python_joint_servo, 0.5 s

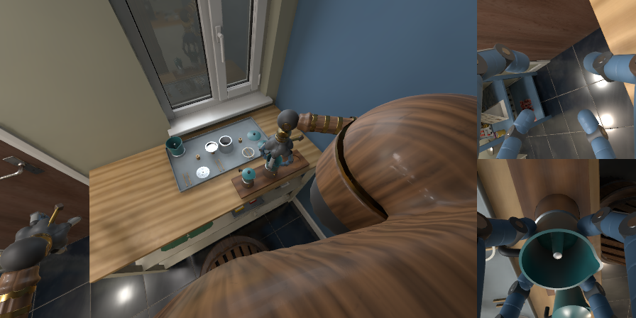R joints 94 78 -112 134 66 -82 -80, 408 -422 147, 0 1 -100, -55 83 1, 73, tips 0 -44 178, 46 -1 178, -1 48 178, -46 0 178. L joints -68 -49 71 127 11 -73 120, 560 578 154, 59 40 -71, 28 -92 -29, 90, tips 0 55 179, 54 0 179, 0 -55 179, -54 0 179. Torso joints 468. Base. Head -29 57. Camera 94 -34 860, 48 -26 -83, -48 -88 0
right.servo_j([1.645, 1.368, -1.961, 2.338, 1.156, -1.438, -1.399])
right.gripper.move(0.073)
right.move_thumb(0.000, -0.044, 0.178)
right.move_index(0.046, -0.001, 0.178)
right.move_middle(-0.001, 0.048, 0.178)
right.move_ring(-0.046, 0.000, 0.178)
left.servo_j([-1.186, -0.854, 1.236, 2.214, 0.190, -1.274, 2.090])
left.gripper.move(0.090)
left.move_thumb(0.000, 0.055, 0.179)
left.move_index(0.054, 0.000, 0.179)
left.move_middle(0.000, -0.055, 0.179)
left.move_ring(-0.054, 0.000, 0.179)
torso.move(0.468)
base.move(0.000, 0.000, 0.000)
head.move(-0.500, 0.986)

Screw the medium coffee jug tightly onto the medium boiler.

right.servo_j([1.721, 1.176, -1.891, 2.339, 1.071, -1.629, -0.444])
right.gripper.move(0.058)
right.move_thumb(-0.001, -0.028, 0.172)
right.move_index(0.021, 0.003, 0.169)
right.move_middle(0.000, 0.021, 0.168)
right.move_ring(-0.020, 0.001, 0.168)
left.servo_j([-1.187, -0.854, 1.237, 2.215, 0.190, -1.276, 2.091])
left.move_index(0.054, 0.000, 0.178)
left.move_middle(0.000, -0.054, 0.179)
left.move_ring(-0.054, 0.000, 0.178)
